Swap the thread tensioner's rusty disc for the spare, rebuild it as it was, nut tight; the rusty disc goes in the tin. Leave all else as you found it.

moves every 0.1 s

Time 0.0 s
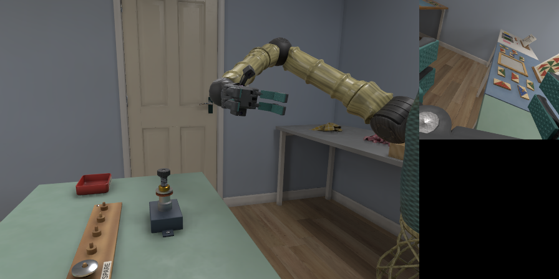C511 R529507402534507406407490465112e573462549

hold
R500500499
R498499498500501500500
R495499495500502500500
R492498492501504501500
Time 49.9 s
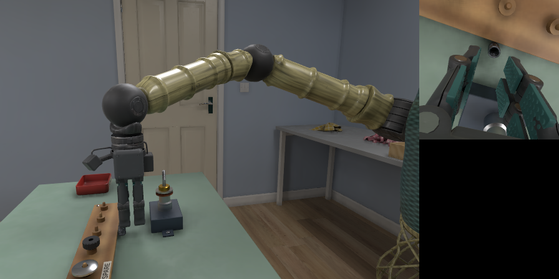C511 R457565383500600500472500596032e536480470

hold
hold
R499501500
R499503500500500500491
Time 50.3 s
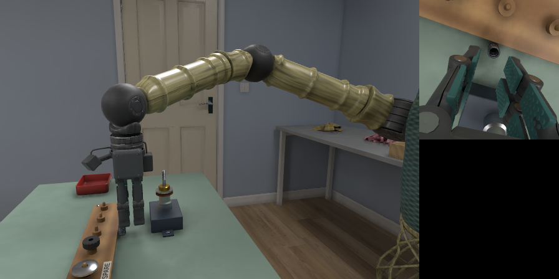C511 R457565383500600500472500596032e535481470

R500510500
R500516500
R500512500
R500504499
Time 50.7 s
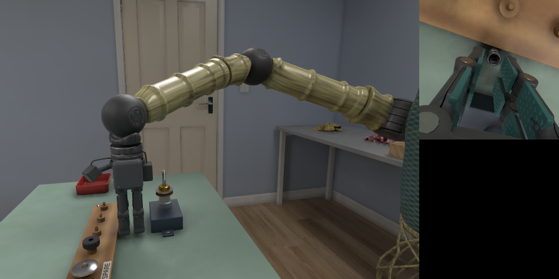C511 R457570383500600500472500596023e535483470

hold
hold
R500499500500500500486
hold
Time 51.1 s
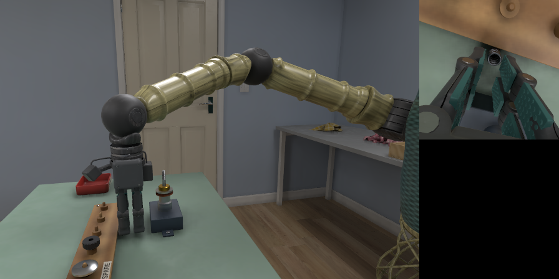C511 R457570383500600500472500596015e535483469

hold
hold
hold
R500495500500499500494
R499489500500497500504
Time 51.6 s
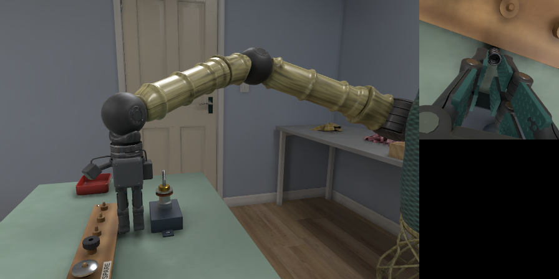C511 R457569383500600500471500596014e535483470

R493482498500496500500
R487480495500495500500
R483483494501495500500
R483490494501495500500
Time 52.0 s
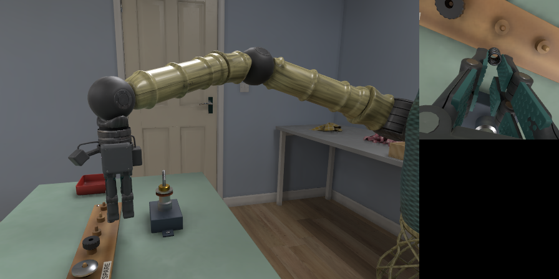C511 R451561381501600500464500593014e535483465

R488496496500495501500
R494502498500496501500
hold
hold
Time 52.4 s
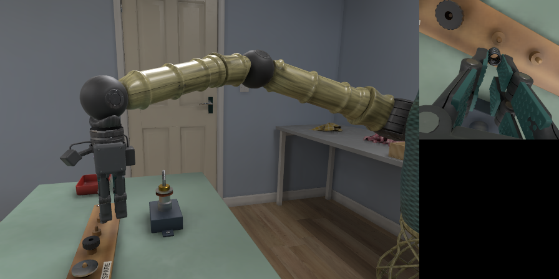C511 R448561380500600500459500591014e534486462

hold
hold
R492501498
R486502496
R490504496
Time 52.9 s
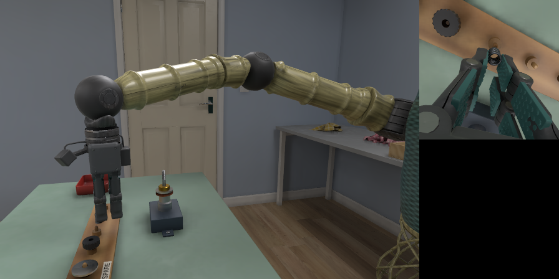C511 R445562379500600500459500591014e534488459

R497503498
R501503500
R501505500
R500508500
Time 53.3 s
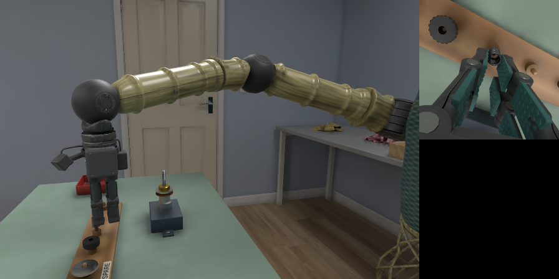C511 R444564379500600500459500591014e533490458

R500507500
hold
hold
hold
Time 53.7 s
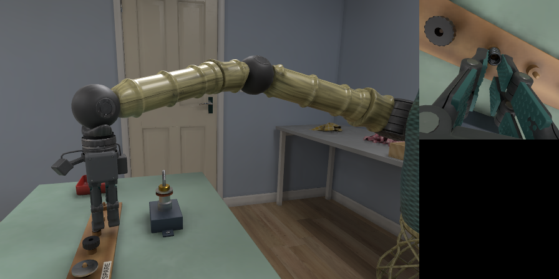C511 R444565379500600500459500591014e533490458

R500500500500500500517
hold
hold
hold
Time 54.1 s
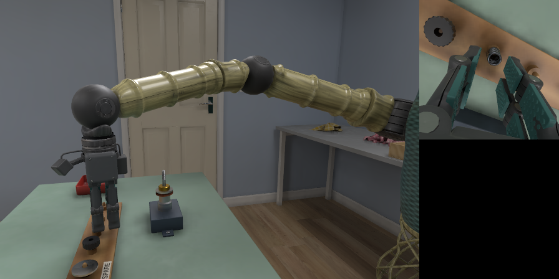C511 R444565379500600500459500591031e533490458

R502498501499500502500
R505494502497500506500
R510487507495500511500
R518482512494500514500
